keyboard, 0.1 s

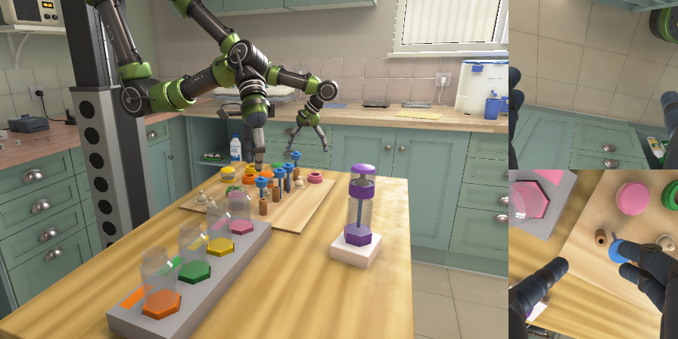R -2 245 759, 0 100 0, -19 0 98, 47, tips 0 -32 145, 12 31 147, -12 32 146. L 203 367 1300, 0 100 0, -96 0 26, 126, tips 0 75 145, 12 -74 147, -12 -74 147. Base. Camera 1262, -1 33 94, 100 2 0

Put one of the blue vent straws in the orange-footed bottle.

R> d2 f8 w6 q1 x5 thumb 0 -5 2 index 0 4 1 middle 0 4 1
